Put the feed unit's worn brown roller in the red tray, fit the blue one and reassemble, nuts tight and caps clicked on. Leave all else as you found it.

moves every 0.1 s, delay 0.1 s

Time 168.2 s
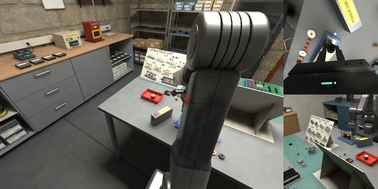C537 R563633375500600500479500598030e536516308

R500499500500441500500
R500499500500441500500
R500500499500442500500
R500500499500442500500
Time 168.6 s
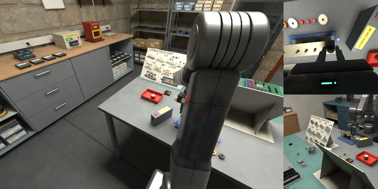C537 R563633375500600500411500545030e536516308

R500500499500442500500
R500499499500442500500
R500499499500442500500
R500499499500442499500
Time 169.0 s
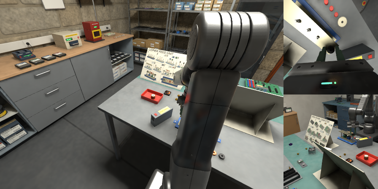C537 R563633375500600500408500460030e536516308

R500500499500442499500
R500500500500441500500
R500500500500441500500
R500499499500442500500
